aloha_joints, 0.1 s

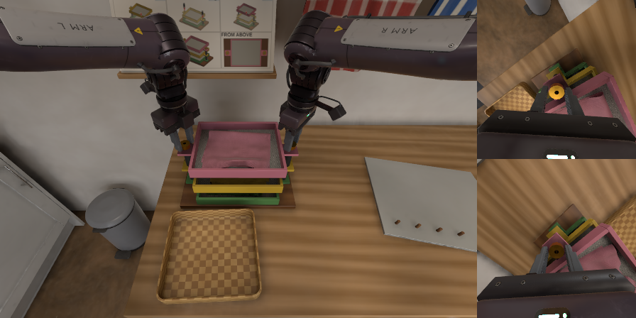R joints 120 20 -124 78 -74 32 92, 573 -150 189, 1 0 -100, -78 63 -1, 33. L joints 125 18 -132 80 -66 38 19, 573 153 190, 0 -1 -100, 78 -63 0, 33. Torso joints 683. Base. Head 0 47. Camera 137 0 593, 68 0 -73, 0 -100 0
[2.183, 0.314, -2.309, 1.396, -1.148, 0.655, 0.331, 0.30, 2.096, 0.353, -2.157, 1.355, -1.295, 0.550, 1.613, 0.30, 0.683, 0.000, 0.000, 0.000, -0.001, 0.820]

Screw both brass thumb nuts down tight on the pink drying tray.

[2.143, 0.337, -2.241, 1.375, -1.218, 0.610, 0.613, 0.30, 2.121, 0.342, -2.199, 1.369, -1.255, 0.580, 1.312, 0.30, 0.683, 0.000, 0.000, 0.000, -0.001, 0.820]
